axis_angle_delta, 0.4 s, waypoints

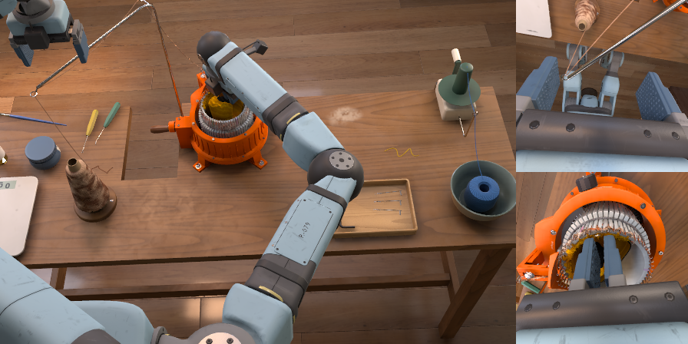R 768 -273 925, 13 -13 -98, -75 -66 -1, 9. L 628 28 1228, 0 0 -100, 0 -100 0, 94. Camera -175 -382 2021, 55 4 -84, -2 -100 -6

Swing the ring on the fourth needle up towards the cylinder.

right position: 0.6 -0.6 1.4; rotation: 0.75 0.66 0.00 24.3; gripper: 0.0
left position: 0.0 0.0 0.0
